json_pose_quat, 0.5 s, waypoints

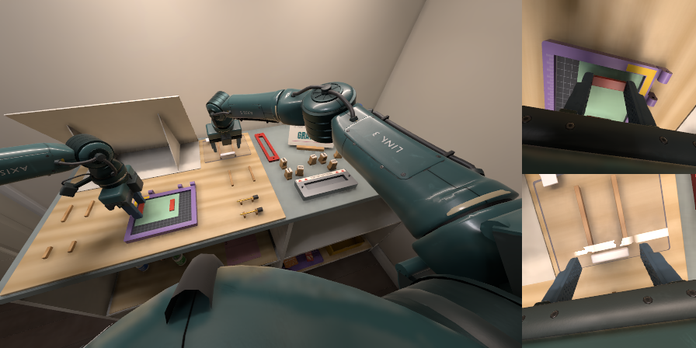R 672 -48 935, 37 -1 -93, 0 -100 1, 80. L 488 244 905, -1 1 -100, 100 2 -1, 43. Base. Camera 107 -23 1341, 67 -19 -71, -28 -96 0
{"right": {"position": [0.672, -0.048, 0.935], "rotation": [0.004, 0.982, 0.001, 0.188], "gripper": 0.080}, "left": {"position": [0.488, 0.244, 0.905], "rotation": [0.006, -0.700, -0.714, 0.000], "gripper": 0.043}, "base": [0.000, 0.000, 0.000]}

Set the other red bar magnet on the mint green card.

{"left": {"position": [0.489, 0.244, 0.903], "rotation": [0.004, -0.702, -0.712, 0.001], "gripper": 0.038}}
